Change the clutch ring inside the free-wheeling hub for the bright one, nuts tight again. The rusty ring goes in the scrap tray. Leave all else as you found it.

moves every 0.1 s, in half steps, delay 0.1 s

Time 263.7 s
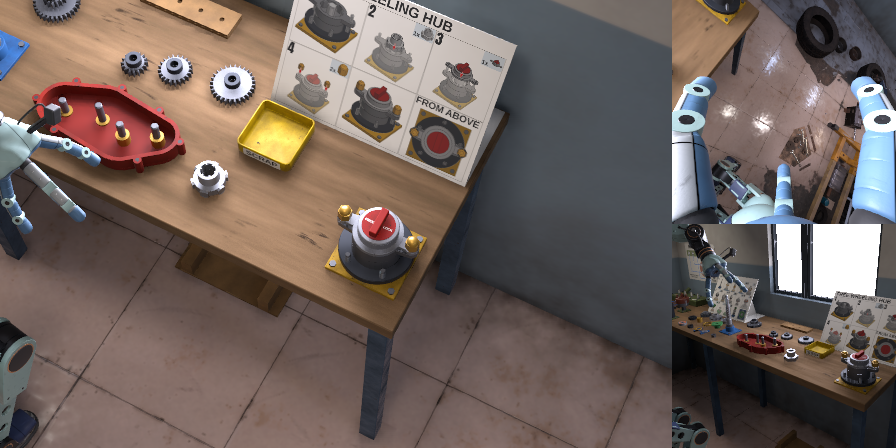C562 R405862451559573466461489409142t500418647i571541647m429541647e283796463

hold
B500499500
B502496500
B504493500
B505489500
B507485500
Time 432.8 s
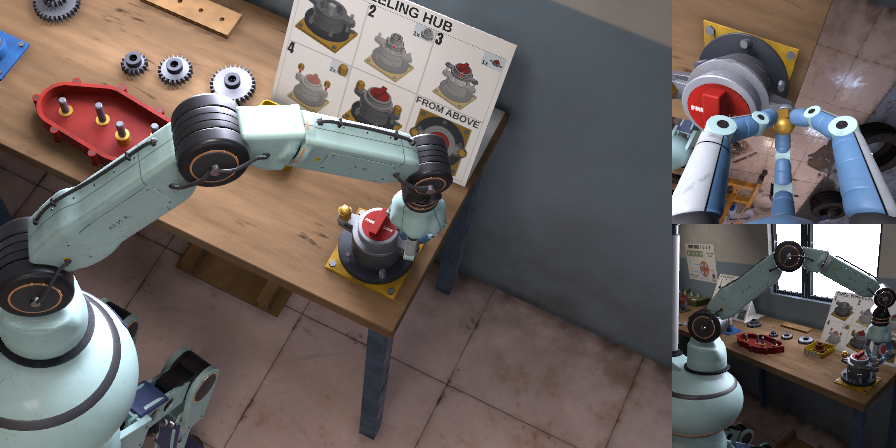C562 R540930468500600500565500424016t500484645i514508645m484507645e460833459

R500498500498614499500
R500498500500616500500
R500498500500616500500
R500498500500614500500
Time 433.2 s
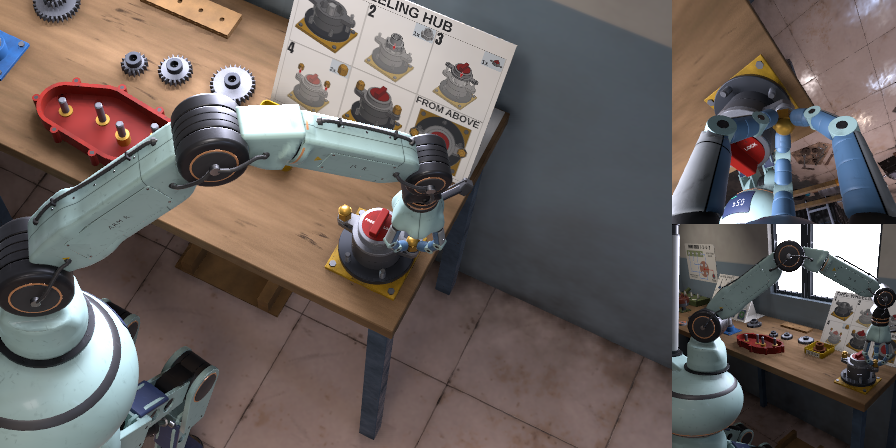C562 R540930468500600500485500401016t500484645i514508645m484508645e460832459

R500498500498618499500
R499498502498608499500t500517490m525488483
R499500502500568500500
Ri477491486m521484485
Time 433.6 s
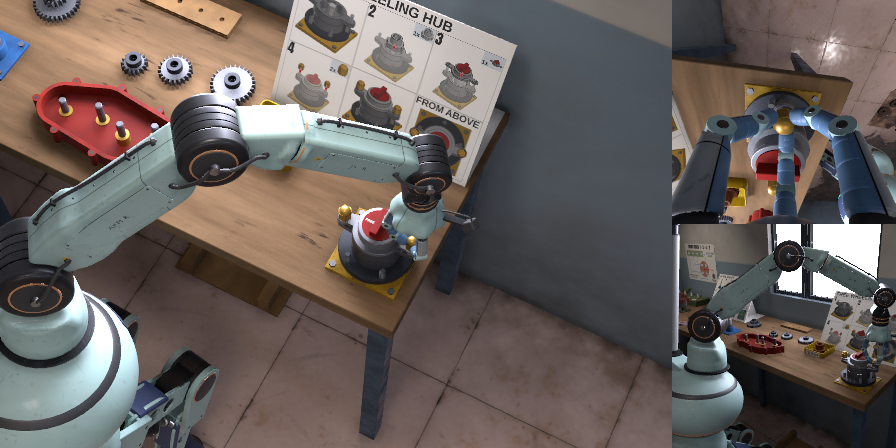C562 R540930468500600500419500442016t500484645i515507645m488511644e460832459

Rt500518490m519482486
hold
Rt500514493i482493490m515487490
Rt500505498i493498497m505495497
R500498503498498499500t500499500i501500500m499501500
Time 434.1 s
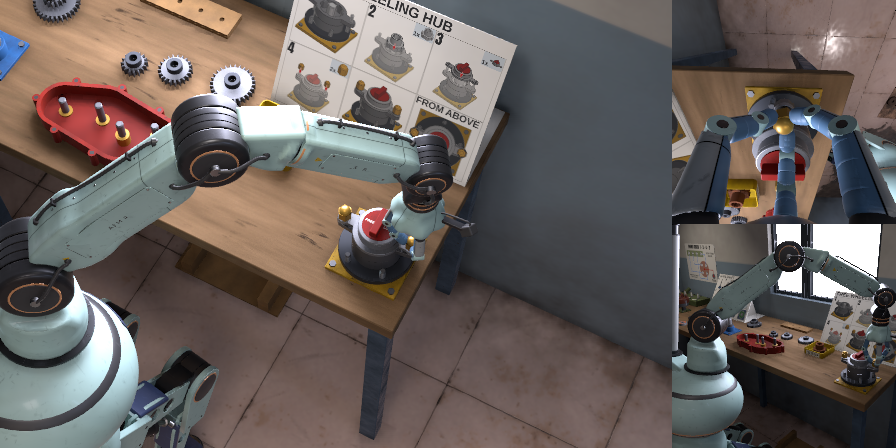C562 R540930467500600500417500445016t500484645i515507645m488511644e460833458

R500494500498492499500t500497500i502501500m497502500
R500490500500480500500t500497500i502501500
R500492500500444500500
R500498500500410500500
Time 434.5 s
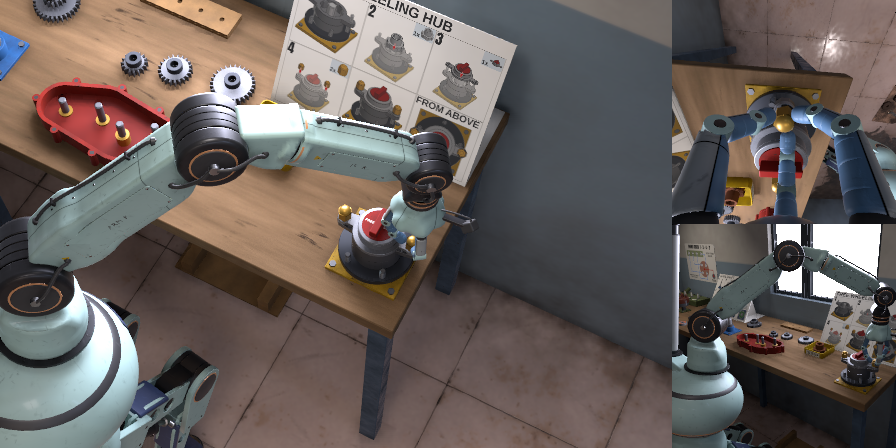C562 R540929468500600500421500439022t500481646i518508646m486513645e460832458

R500500500502392501500t500498500i502502500m497499501
R500500500503390500500t500497500i502503500m496499501
R500502500503390500500m496499501
R500500500500390500500t500498501i501502501m497500501
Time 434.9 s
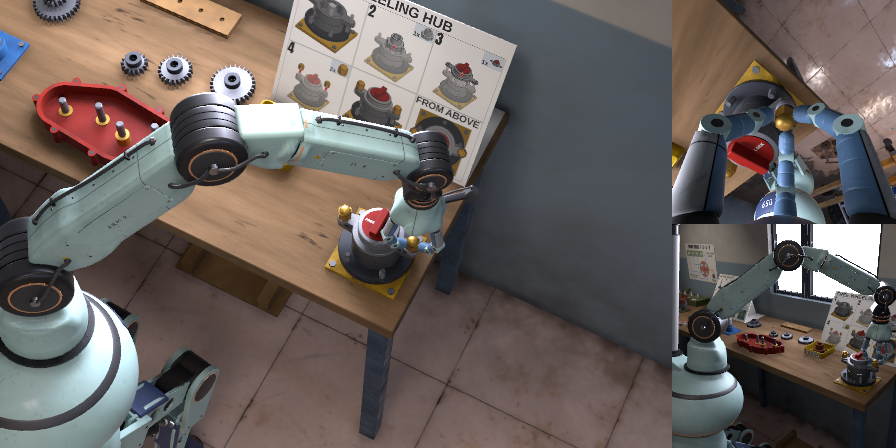C562 R540929468500600500483500401026t500479646i519510646m484512645e460832458

R500500500500390500500m497500501
R500500500502388501500
R501500498502392501500
R501500498500390500500
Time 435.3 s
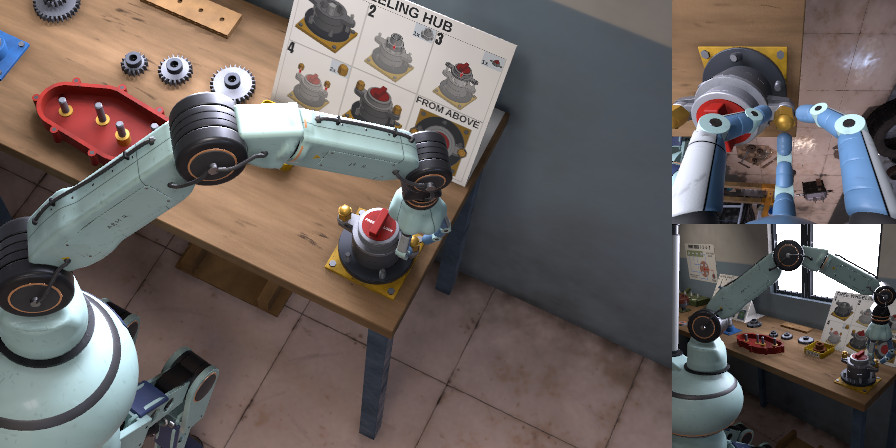C562 R540929468500600500561500421030t500477647i520512647m480512646e460832459

R498502499500390500500t500499500
R499500502502388501500t500498500
R500500500502388501500
R500500500502388501500
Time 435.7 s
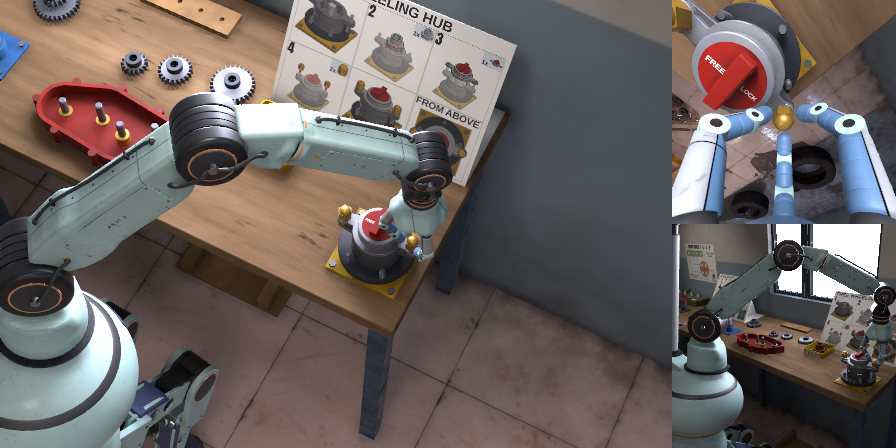C562 R540929468500600500600500491030t500477646i520512647m480512646e460832458

R500500500500390500500
R500500500500390500500t500501500
R500500500502390501500
R500500500502392501500
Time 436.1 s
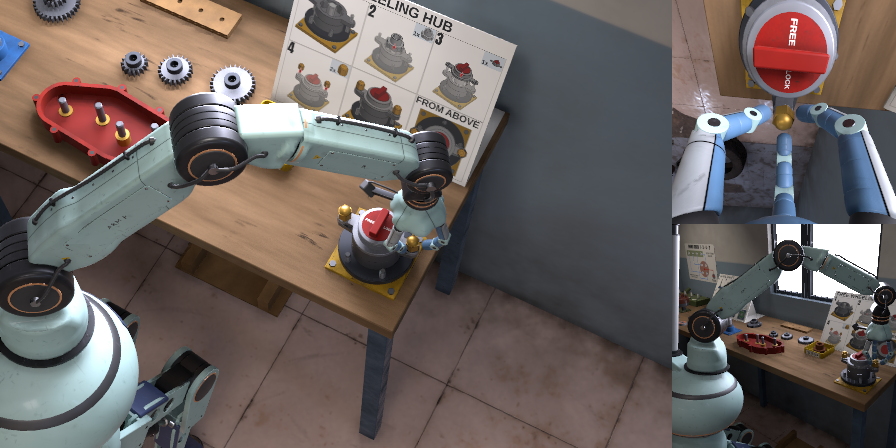C562 R540929468500600500573500568031t500476646i520512647m480512646e460832459

R500500500500392500500
R500500500500388500500
R500500500502388501500i501500500
R500502500502392501500
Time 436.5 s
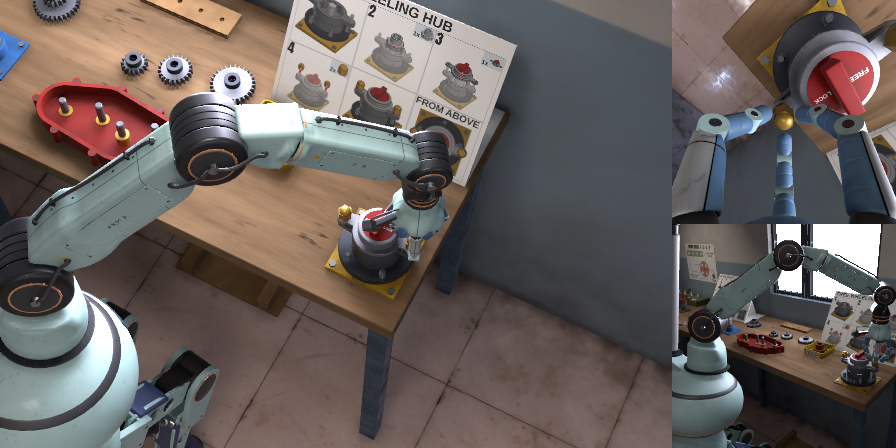C562 R540928468500600500499500600030t500477646i519512646m480512646e460832459

R500502500501388498500i502501500
R499500502501388498500
R500504500500388500500
R500510500500398500500
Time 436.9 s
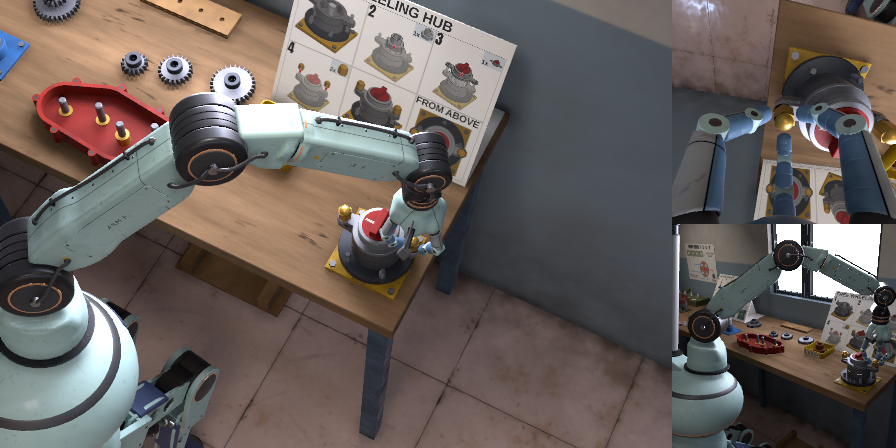C562 R540929468500600500426500567031t500477646i520512646m480512646e460832458

R500508500502436501500
hold
R500500500500498500500
hold
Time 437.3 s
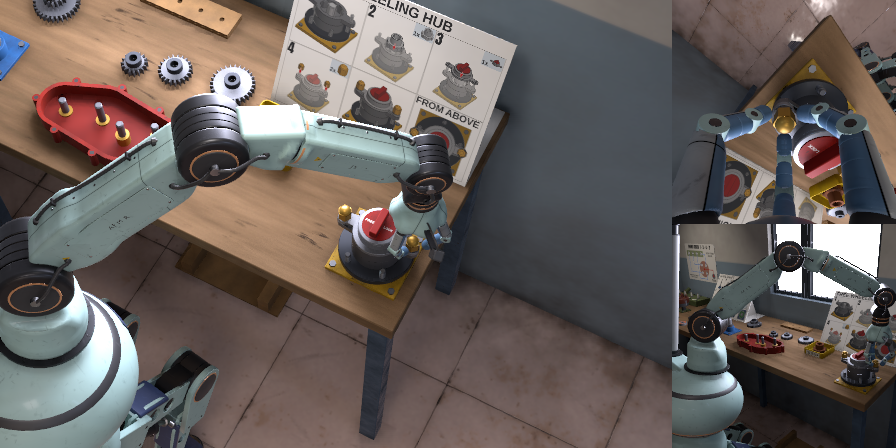C562 R540930468500600500403500524031t500477646i521512646m480512646e460833458

Rt500505500i495497500m504497500
R500500500500496500500t500511500i490494500m510494500
R501500498500494500500t500508500i492495500m507496500
Rt500505498i493496497m507496497
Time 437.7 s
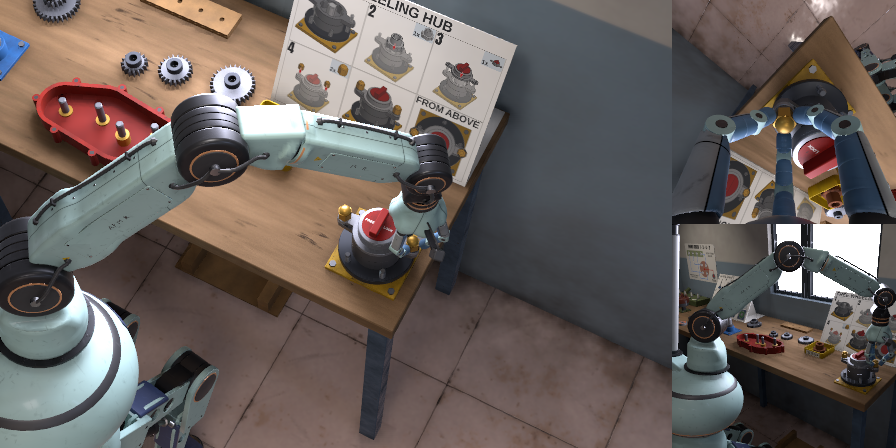C562 R540930468500600500402500522019t500483647i516509647m485509647e460833459

R500500500500508500500t500511494i485491490m514492491
R500500500500550500500t500514492i482489487m518490488
R500498500498596499500t500513493i483489489m516490490
R500498500498614499500t500514492i482489488m517490489
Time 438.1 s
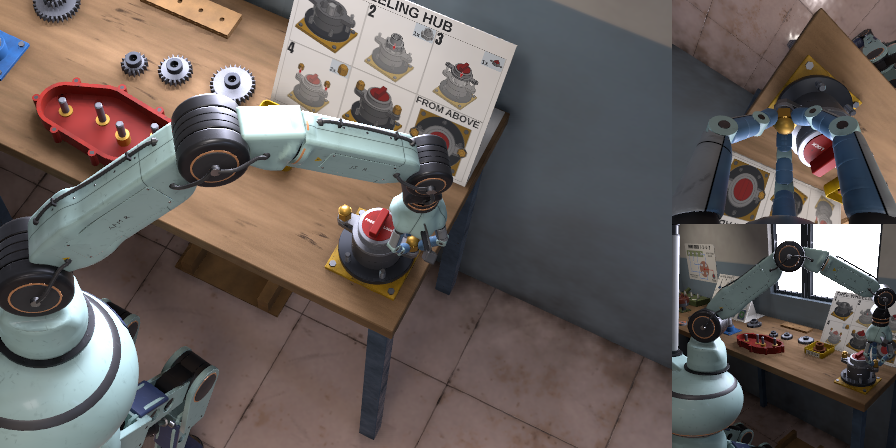C562 R540930468500600500411500546016t500484646i515509646m486508646e460833458

R500498500500616500500t500515491i479488486m519488487
R500498500500618500500t500518490i477487484m521487485
R500498500497618500500t500519490i476486484m522487485
R500498500497618500500i475489484
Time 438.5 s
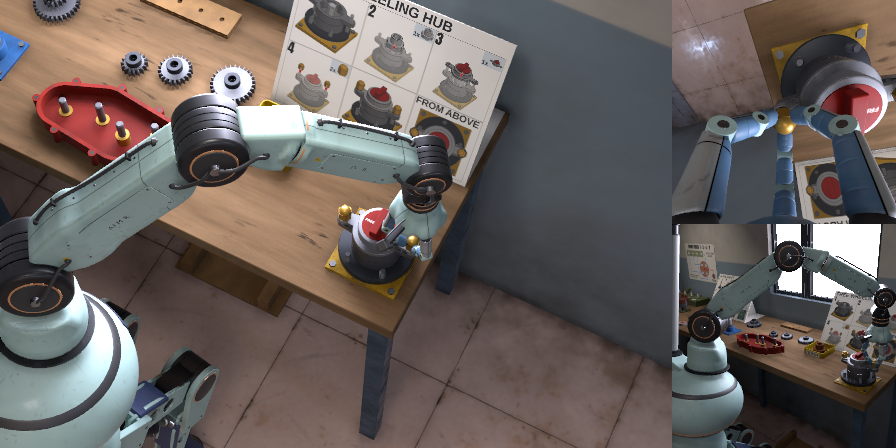C562 R540930467500600500479500598016t500484645i516505645m487509645e460832458

R499500502498618499500i473493484m521484484
R499500502500618497500i472496484m519482484
R499500502498620499500
R500500503498618499500
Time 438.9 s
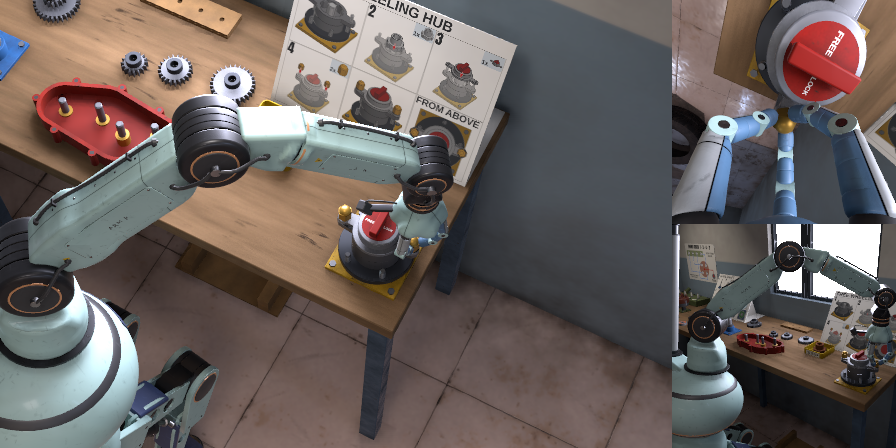C562 R540930467500600500562500578016t500484646i516505645m487509645e460833458

R502500501498618499500
R502500501498618499500t500519489i474493485
R502500501498620499500
R503500500498618499500
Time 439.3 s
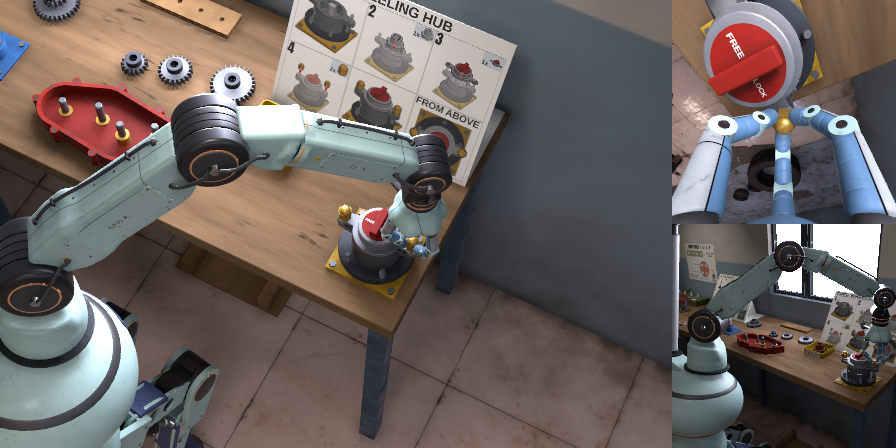C562 R540930468500600500600500501016t500484646i514507645m485507646e460833459

R501500498498618499500i477492486m525486484
R501498498500622500500
R501498498500618500500
R501500498498616499500
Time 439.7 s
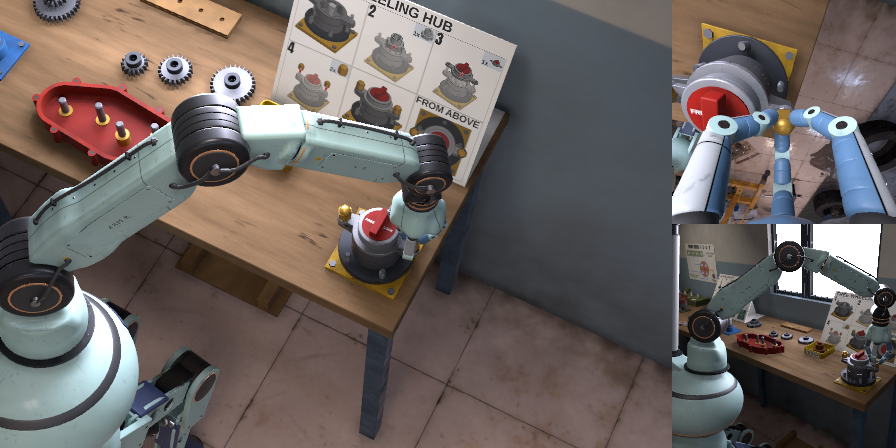C562 R540930468500600500564500423016t500485645i513508645m484507646e460833459

R498500499498620499500m526487483
R498498499498620499500
R498500499500618500500
R500500500500620500500
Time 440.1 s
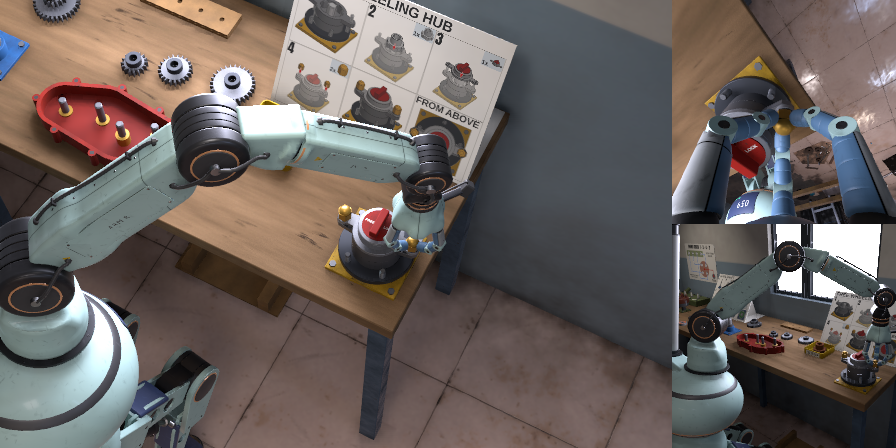C562 R540930468500600500481500402016t500485645i513508645m484507646e460833459

R500498500500612500500
R499498502498570499500
R499500502498526499500
Rt500518490i474493485m521482483
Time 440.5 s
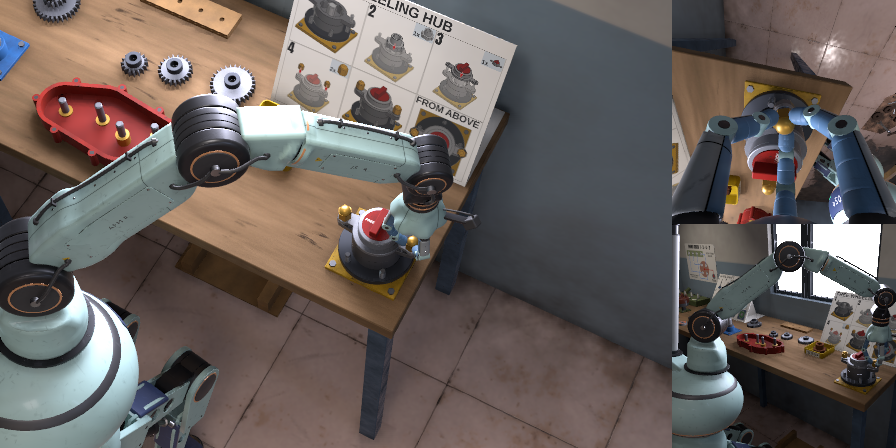C562 R540930468500600500426500433016t500485645i515506645m488511646e460833458

hold
Rt500514493i479495489m517487488
R500500500t500505498i493498497m506495497
R500498500498498499500t500499500i501500500m499501500
R500494500498492499500t500497500i503502500m497502500
R500490500501480498500t500496500i503502500m497502500
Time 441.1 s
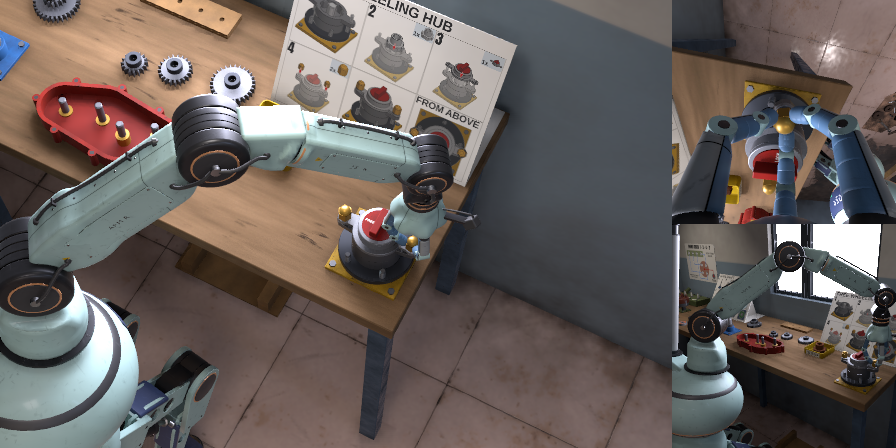C562 R540930468499600500427499432018t500484646i516506646m487511646e460833458

R500492500501442498500
R500498500500406500500i501501500m498500500
R500500500500388500500t500498500i501502500m497499500
R500500500502384501500t500498500i501503500
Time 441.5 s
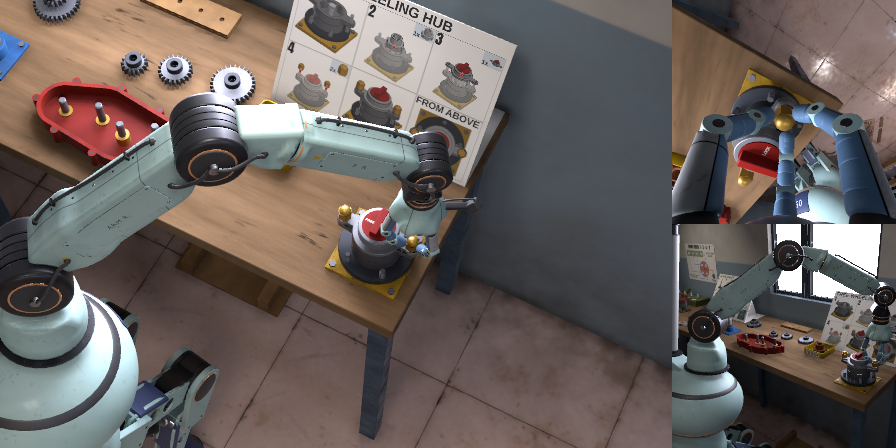C562 R540929468500600500460500408025t500480646i519508646m484513646e460832458

R500500500502386501500t500498501m497499501
R500500500502384501500
R500500500501386498500i500501501
R500500500501384498500t500499500
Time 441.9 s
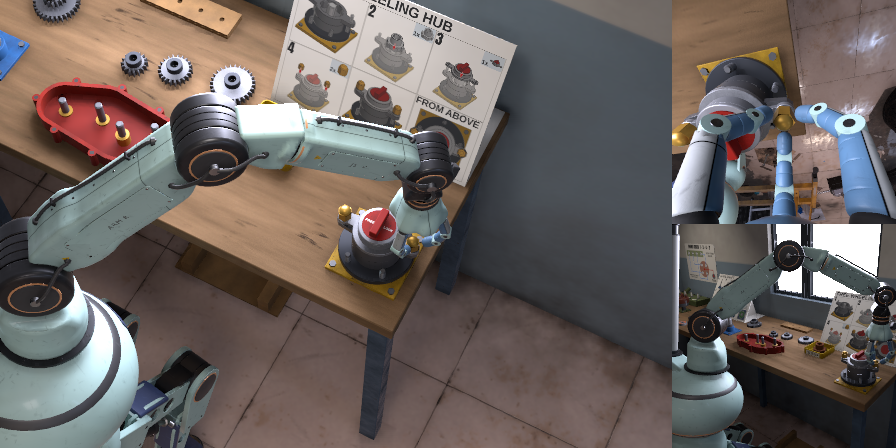C562 R540929468500600500544500410029t500478647i520511646m481512647e460832458

R500500500502384501500
R500500500500386503500
R500502500500384500500
R500502500500384500500
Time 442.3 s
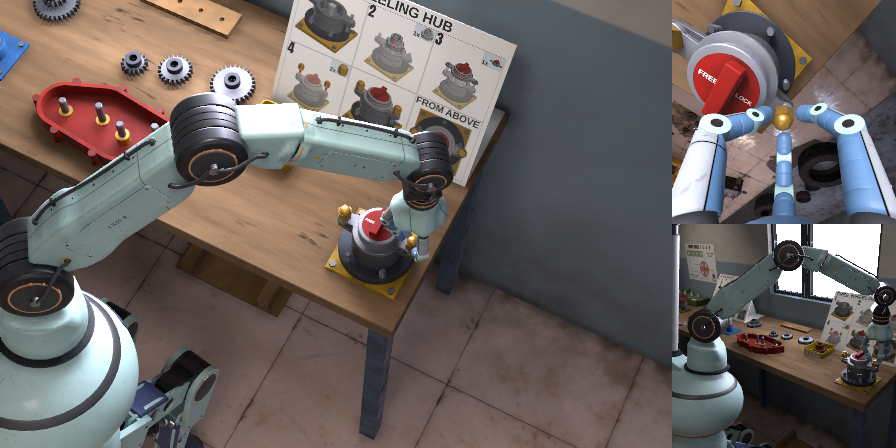C562 R540929468500600500597500476029t500478646i520512647m480512647e460832458

R500500500502386501500
R500500500502382501500
R500500500502384501500
R500498500500382500500
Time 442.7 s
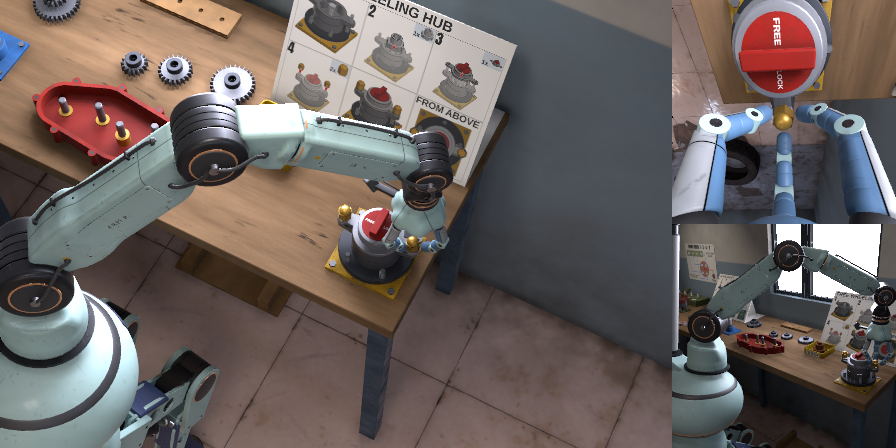C562 R540929468500600500581500558030t500477647i520512647m480512647e460832458

R500500500500384500500
R500500500502384501500
R500500500502384501500
R498502499500386500500i502500500
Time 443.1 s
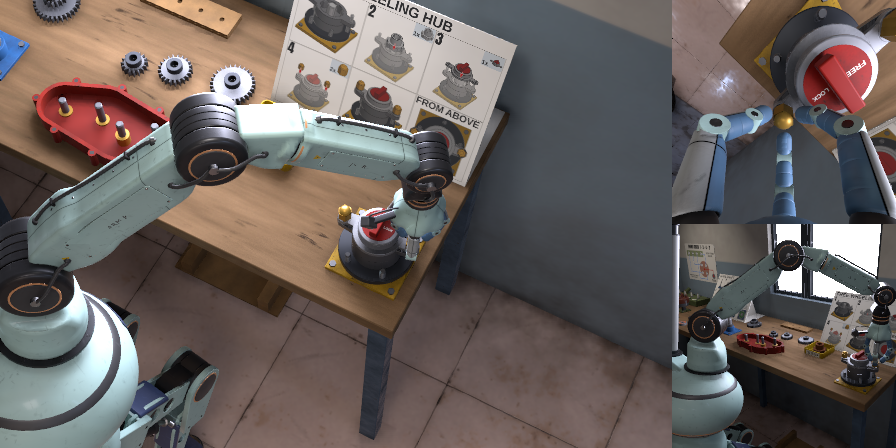C562 R540929468500600500507500600029t500477647i518512647m480512647e460832458

R498500499500384500500
R500500500502382501500
R500506500503382500500
R500510500501390498500
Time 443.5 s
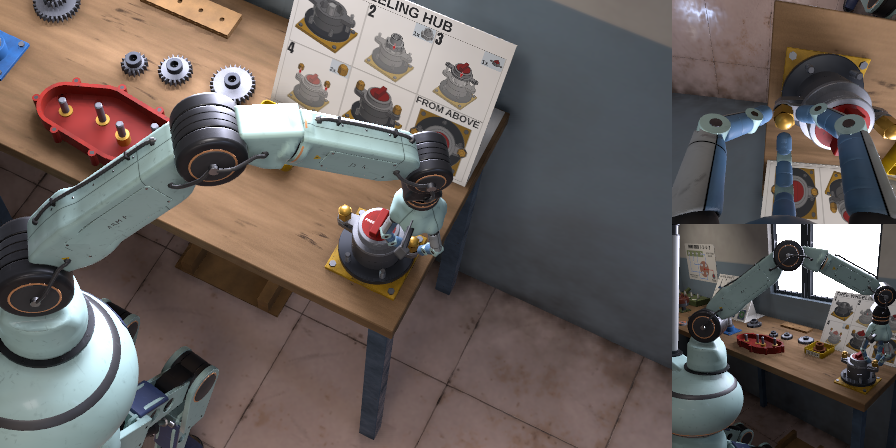C562 R540929468500600500429500570030t500477647i520512647m480512647e460832458

R500506500500434500500
R500502500500478500500
R500500500500496500500
hold
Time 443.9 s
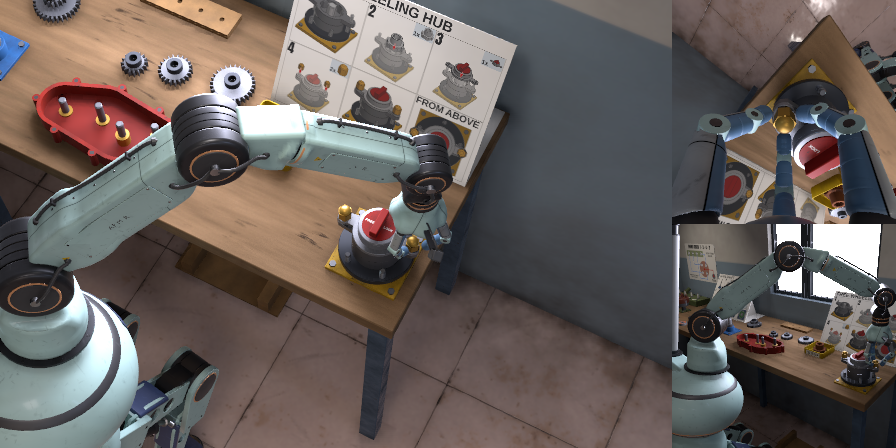C562 R540930468500600500403500525030t500477647i520512647m480512647e460832458

R502500501500500500500t500506500i495497500m505497500
R500500500500494500500t500504500i497498499m503498499
R500500500500488500500t500511496i486492494m514492493
Rt500505500i496498500m505497500
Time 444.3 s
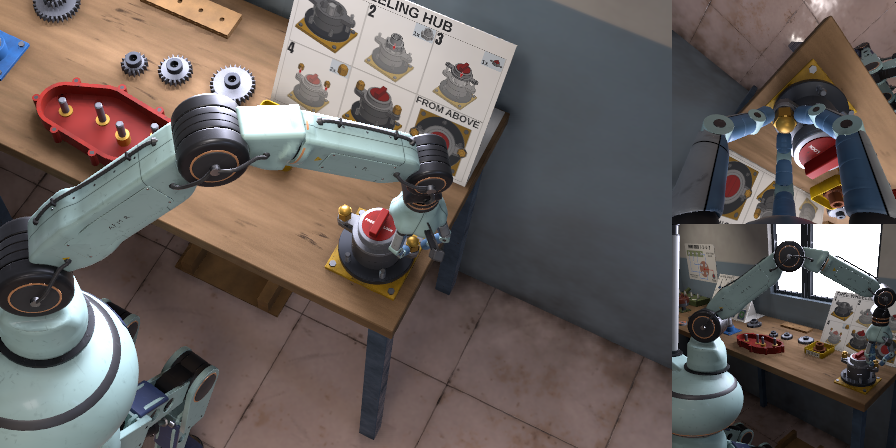C562 R540930468500600500403500523023t500481647i517510647m483510647e460833459

R500500500500508500500t500500501i501500501m499500501
R500500500500552500500t500508496i488493494m511494494
R500502500500594500500t500519489i476486483m523486483
R500502500498616499500t500524485i469484477m529483477
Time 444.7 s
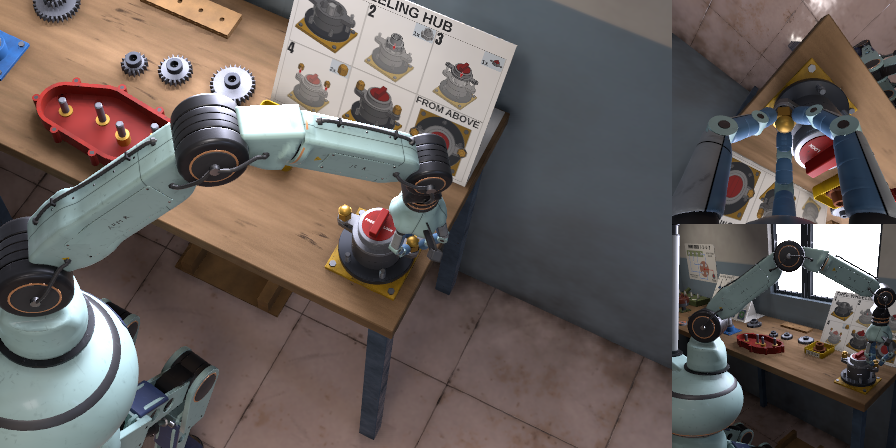C562 R540930468500600500406500535018t500483647i516508646m486509646e460832458

R500500500498620499500i471484478
R500498500500618500500m527484479
R500498500500618500500
R499500502500618500500i471486479m527483479
